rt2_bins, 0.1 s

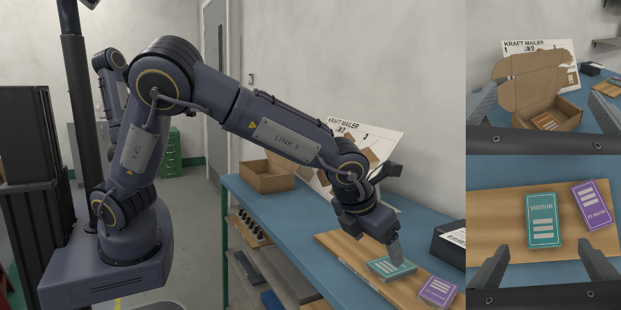R 537 -468 87, 51 1 -86, 2 -100 0, 82. L 411 317 302, 76 -64 -7, -64 -77 -2, 110. Base. Camera 104 -805 406, 33 91 -26, 94 -35 0

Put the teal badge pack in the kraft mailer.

0 136 129 122 128 119 128 93 128 128 128 128 128 128 0 128 128 128
